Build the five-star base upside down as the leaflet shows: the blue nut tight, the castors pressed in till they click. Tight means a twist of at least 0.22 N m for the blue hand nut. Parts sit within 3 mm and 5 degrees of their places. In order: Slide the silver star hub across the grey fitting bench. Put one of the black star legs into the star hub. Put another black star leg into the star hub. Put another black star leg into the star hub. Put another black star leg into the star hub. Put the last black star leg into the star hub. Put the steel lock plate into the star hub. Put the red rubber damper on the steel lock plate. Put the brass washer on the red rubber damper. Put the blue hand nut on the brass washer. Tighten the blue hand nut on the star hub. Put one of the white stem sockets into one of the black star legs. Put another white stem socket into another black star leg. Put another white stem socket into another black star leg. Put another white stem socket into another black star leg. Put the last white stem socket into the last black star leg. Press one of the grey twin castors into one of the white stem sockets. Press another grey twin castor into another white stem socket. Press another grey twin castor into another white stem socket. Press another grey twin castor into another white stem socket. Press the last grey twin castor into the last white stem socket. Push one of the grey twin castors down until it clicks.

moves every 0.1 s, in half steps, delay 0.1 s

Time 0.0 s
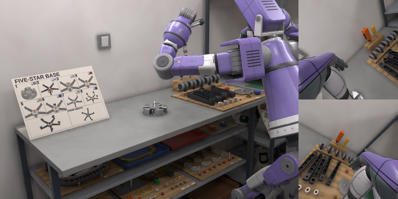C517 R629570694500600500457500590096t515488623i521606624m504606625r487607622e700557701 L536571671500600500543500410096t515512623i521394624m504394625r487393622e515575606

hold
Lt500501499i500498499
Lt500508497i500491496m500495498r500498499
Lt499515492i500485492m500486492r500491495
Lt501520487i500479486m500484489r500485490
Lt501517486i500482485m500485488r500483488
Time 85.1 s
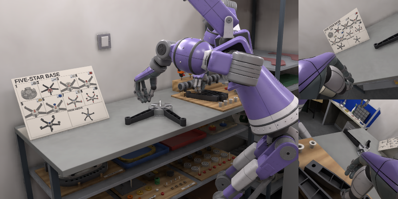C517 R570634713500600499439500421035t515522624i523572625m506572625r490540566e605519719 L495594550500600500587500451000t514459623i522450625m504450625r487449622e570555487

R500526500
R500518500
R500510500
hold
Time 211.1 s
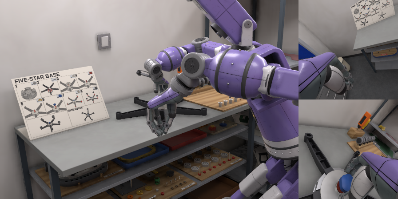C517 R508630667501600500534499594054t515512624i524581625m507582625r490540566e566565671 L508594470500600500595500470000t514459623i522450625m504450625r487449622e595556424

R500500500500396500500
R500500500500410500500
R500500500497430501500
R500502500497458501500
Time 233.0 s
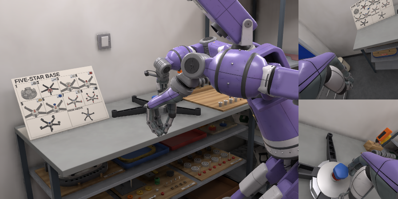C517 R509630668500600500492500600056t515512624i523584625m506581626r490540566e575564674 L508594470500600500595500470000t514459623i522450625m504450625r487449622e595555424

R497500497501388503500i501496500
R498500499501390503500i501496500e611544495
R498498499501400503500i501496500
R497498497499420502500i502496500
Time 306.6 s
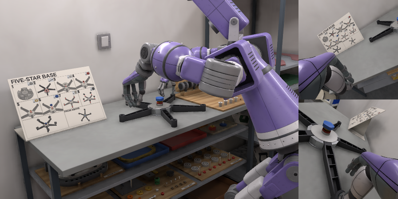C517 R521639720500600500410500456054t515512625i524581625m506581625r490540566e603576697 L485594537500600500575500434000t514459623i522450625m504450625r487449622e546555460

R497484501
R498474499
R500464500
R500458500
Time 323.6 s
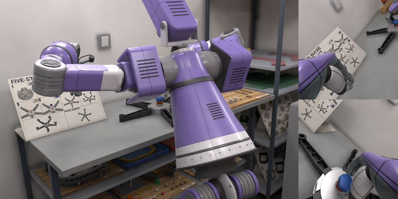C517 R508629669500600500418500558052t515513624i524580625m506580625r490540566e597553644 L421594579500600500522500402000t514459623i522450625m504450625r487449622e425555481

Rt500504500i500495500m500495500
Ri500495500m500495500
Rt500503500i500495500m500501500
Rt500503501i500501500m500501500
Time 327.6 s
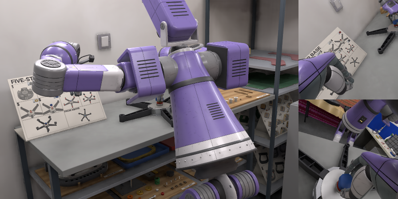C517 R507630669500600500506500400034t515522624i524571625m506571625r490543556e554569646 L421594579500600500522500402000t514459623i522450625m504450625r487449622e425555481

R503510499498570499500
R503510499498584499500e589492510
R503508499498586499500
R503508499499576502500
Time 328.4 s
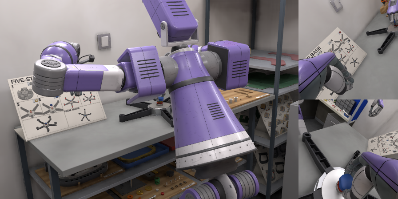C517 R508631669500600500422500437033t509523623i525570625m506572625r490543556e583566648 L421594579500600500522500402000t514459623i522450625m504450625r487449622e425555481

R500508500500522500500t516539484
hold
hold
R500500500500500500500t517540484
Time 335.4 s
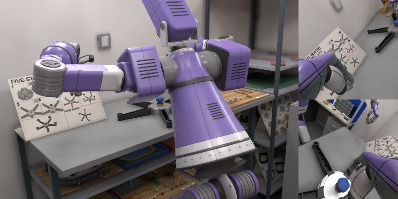C517 R516617670500600500424500435044t515505622i515585619m506544574r490540566e589561647 L421594580500600500522500402000t514459623i522450625m504450625r487449622e425555481

R604500505500520500500t501510486i501490491
R606500506498520499500t501511492i501497497
R608500507498522499500t500503497i500497499e583500457
R605500508499520497500t500504499i500497500
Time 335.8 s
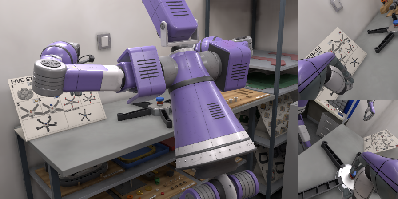C517 R538617671499600500415499447025t517519607i517574608m506544574r490540566e609561640 L421594579500600500522500402000t514459623i522450625m504450625r487449622e425555481

R605500508501520498500t499501499i500497499
R608502507500520500500t500508498i501492497m500500497r500500498
R608500507500522500500t500502500i500500501m500499500r500500501
R608500507498522499500t501503500i501496500m500500499r500500499
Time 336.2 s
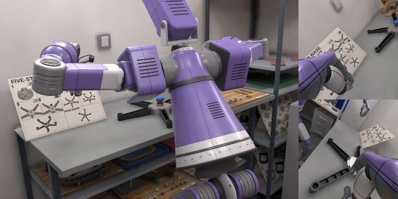C517 R560617673500600500408500460017t516524605i517568606m506544573r490540565e624562630 L421595580500600500522500402000t514459623i522450625m504450625r487449622e425555481

R606502506498520499500t500498501i499503501m500500502r500500501
R604508505501520498500
R594526505501518498500i499503501
R578542505499516497500
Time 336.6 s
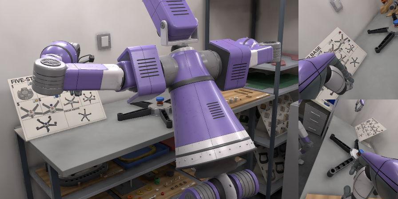C517 R582618674500600500403500474019t516523606i517571607m506543574r490540566e635565619 L421594580500600500522500402000t514459623i522450625m504450625r487449622e425555481

R550554504498510499500
R527554503500506500500
R511546500
R504530500
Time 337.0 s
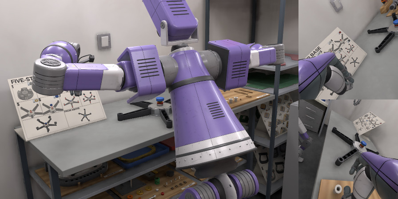C517 R591629674500600499402500481020t516523606i517571608m506544574r490540566e638567615 L421594580500600500522500402000t514459623i522450625m504450625r487449622e425555481

R500516500
hold
hold
hold
R501510503
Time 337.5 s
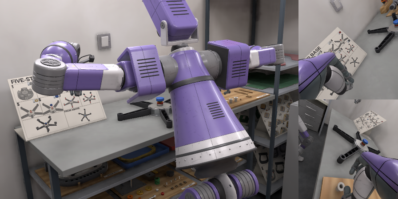C517 R592632674500600500402500481020t516523606i517571608m506544574r490540566e637568616 L421594580500600500522500402000t514459623i522450625m504450625r487449622e425555481

R500522504
R500532504
R501536503
R500534500
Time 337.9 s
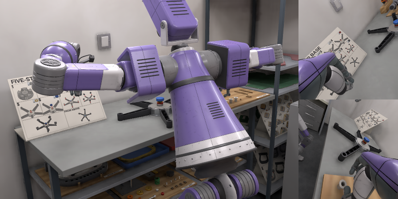C517 R592637675500600500402500481020t516523606i517571608m506544574r490540566e636568617 L421594580500600500522500402000t514459623i522450625m504450625r487449622e425555481

R500530500
R500522500
R500516500
R500510500
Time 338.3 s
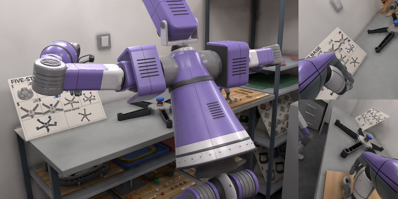C517 R592642675500600500402500481020t516523606i517571608m506544574r490540566e635569618 L421594580500600500522500402000t514459623i522450625m504450625r487449622e425555481

hold
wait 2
Rt501505500i501495500
hold
Ri501495500
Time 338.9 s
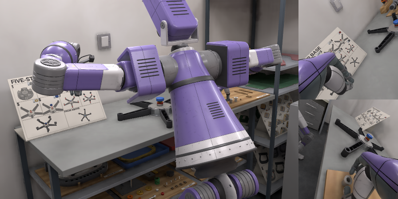C517 R592643675500600500402500481018t516523606i517570608m506544574r490540566e635570619 L421594580500600500522500402000t514459623i522450625m504450625r487449622e425555481

Ri500495500
Rt500501500i500495500
Rt500502500i500495500
Rt500503500i500500499
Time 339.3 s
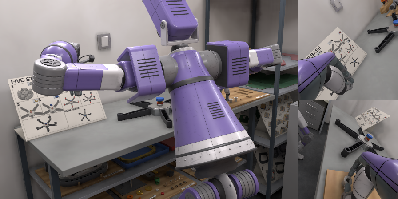C517 R592643675500600500402500481011t517528606i518564608m506543574r490540566e635570619 L421594579500600500522500402000t514459623i522450625m504450625r487449622e425555481

Rt500504500i500500499
Rt500500499i500497499
Rt501501499i501494499m500500498r500500498
Rt501502498i501493498m500500497r500500497
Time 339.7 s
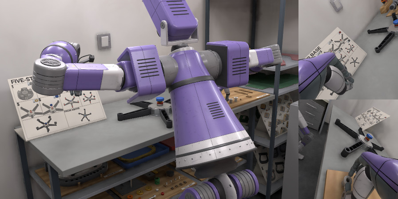C517 R592643675500600500402500481008t517530607i518564608m506543574r490540566e635570619 L421594580500600500522500402000t514459623i522450625m504450625r487449622e425555481

Rm500500497
Rt500504498m500500497r500500497
Rm500500497r500500497
Rm500500497
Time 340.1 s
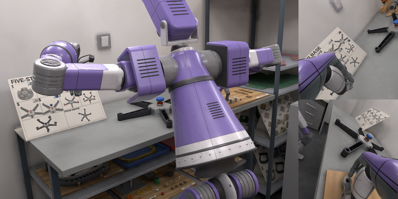C517 R591643675500600500402500481008t518530606i518563608m506544571r490540563e635570619 L421594579500600500522500402000t514459623i522450625m504450625r487449622e425555481

Rm500500497r500500497
hold
Rm500500497r500501497
hold
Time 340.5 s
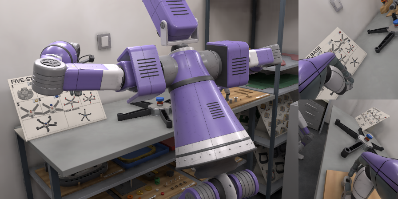C517 R591643675500600500402500481008t518530606i518563608m506544567r490541559e635570619 L421594579500600500522500402000t514459623i522450625m504450625r487449622e425555481

Rm500500497r500501498
R500494500
R500480500
R496460498m500501499r500502499
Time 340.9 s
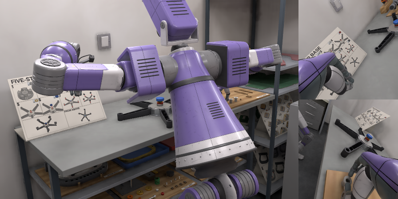C517 R592643675500600500402500481008t518530607i518563608m506544564r490542556e635570619 L421594580500600500522500402000t514459623i522450625m504450625r487449622e425555481

R488444497
R468436493500496500500
R443436486500490500500
R421450482500486500500
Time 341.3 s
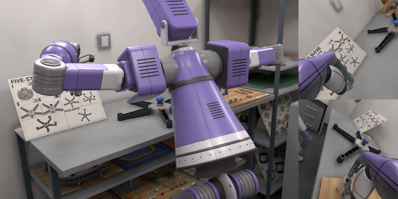C517 R589632674500600500402500480009t518530607i518563608m506545563r490544555e637568617 L421594579500600500522500402000t514459623i522450625m504450625r487449622e425555481

R403466478500484500500
R394482474500482500500
R392492474500482500500
R392498474499482502500e460490544
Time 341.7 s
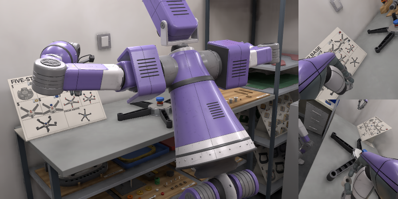C517 R570624670501600500405501469009t518530607i518563608m506545563r490544555e633567621 L421594579500600500522500402000t514459623i522450625m504450625r487449622e425555481

R393500476499482502500
R393500476500482500500
R394502474500484500500
R392500474499484502500
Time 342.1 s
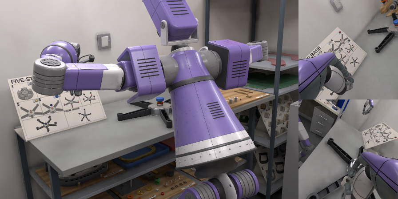C517 R547624664501600500410501457009t518530607i518563608m506545563r490544555e622565632 L421594580500600500522500402000t514459623i522450625m504450625r487449622e425555481

R394498474499482502500
R391500475500482500500e418492544
R393502476502482501500e411492540
R391500475502482501500e407492534
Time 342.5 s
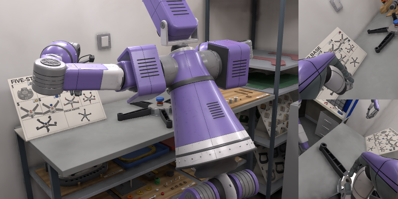C517 R525624659501600500416501446009t518530607i518563608m506545563r490544555e607565641 L421594580500600500522500402000t514459623i522450625m504450625r487449622e425555481

R392498474499482502500
R390498473499482502500
R392502474500482500500
R391500475502482501500
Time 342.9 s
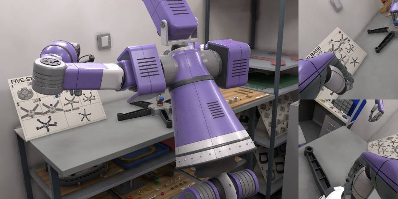C517 R502624653501600500424500435009t518530607i518563608m506545563r490544555e586564648 L421595579500600500522500402000t514459623i522450625m504450625r487449622e425554481

R391500475502484501500
R392500474502484501500
R394500474500482500500
R397504476499482502500
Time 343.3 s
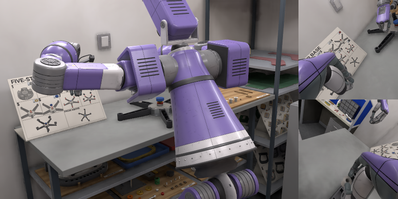C517 R479624648501600500433501426009t518530607i518563608m506545563r490544555e562566648 L421594580500600500522500402000t514459623i522450625m504450625r487449622e425554481

R405510479501486503500
R423524482502488501500
R448538489502492501500
R472544495502496501500
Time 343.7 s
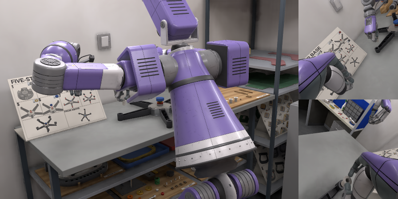C517 R459626643501600500442500419009t518530607i518563608m506545563r490544555e538570640 L421594579500600500522500402000t514459623i522450625m504450625r487449622e425554481

R487536499
R496524500
hold
hold
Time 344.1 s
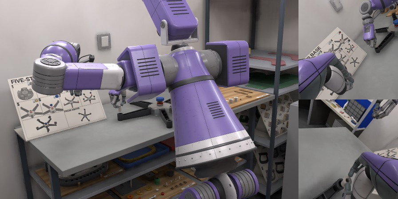C517 R455634642500600500443500418009t518530607i518563608m506545563r490544555e532574636 L421594580500600500522500402000t514459623i522450625m504450625r487449622e425554481

hold
hold
R499502497499500497500
R500504496500500496500t498503498
R498506495500500496500
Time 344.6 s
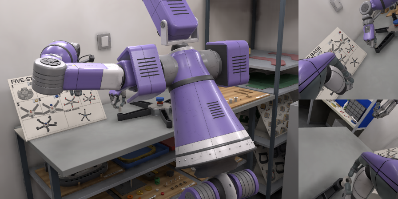C517 R455634642501600500443501418009t518530607i518563608m506545563r490544555e531574636 L421594580500600500522500402000t514459623i522450625m504450625r487449622e425554481

R500506496500500496500
R499508497
R499510497t500502498i501495498r500499501e496514498
R500510500t500501499i501496498m500500502r500499502
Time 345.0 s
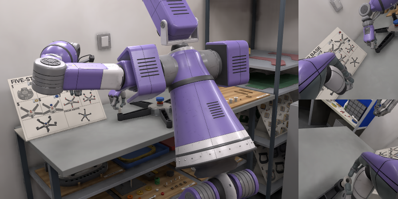C517 R455636641504600500443502418009t517530607i518563609m506545563r490544555e530575635 L421594579500600500522500402000t514459623i522450625m504450625r487449622e425554481

R502510501m500500503r500498503
R500508500m500499504r500499503
R500512500
R500512500
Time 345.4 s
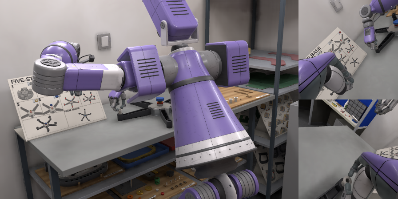C517 R455638641504600500443502418009t517530607i518563608m506544566r490542558e530577634 L421594580500600500522500402000t514459623i522450625m504450625r487449622e425555481

R500512500
R500510500
R500510500
R500512500
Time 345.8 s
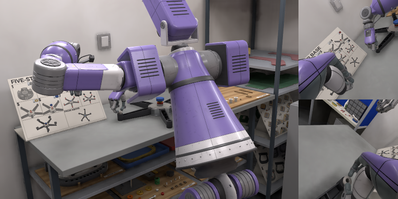C517 R455640641504600500443502418008t517530607i518563608m506544567r490542559e529578634 L421594580500600500522500402000t514459623i522450625m504450625r487449622e425555481

R500510500
R499506502
hold
hold
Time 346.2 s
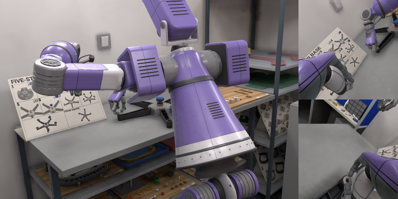C517 R455642641504600500443502418008t517530607i518563608m506544567r490542559e529579633 L421594580500600500522500402000t514459623i522450625m504450625r487449622e425555481

hold
Rt500501499i500498499
Rt500500501i500499500
Rt500499500i500501500
Rt500498500i500502500
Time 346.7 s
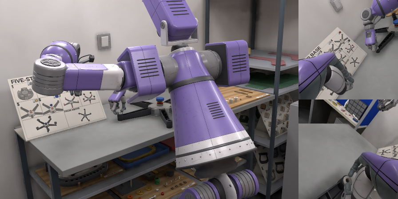C517 R455642641504600500443502418008t517530607i518563608m506544567r490542559e529580633 L421594579500600500522500402000t514459623i522450625m504450625r487449622e425555481

Rt500497500i500503500
Rt499493501i499507499m500500503r500499503
Rt499494500i499507500m500500505r500499504
Rt500496499m500500505r500499505
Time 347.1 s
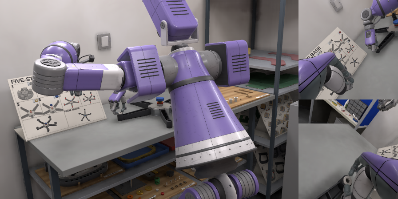C517 R455642641504600500443502418016t517524607i517568608m506543569r490541561e529580633 L421594580500600500522500402000t514459623i522450625m504450625r487449622e425555481

Rm500500504
Rr500500502
R500492500i500500499r500500501
R500478500r500500501
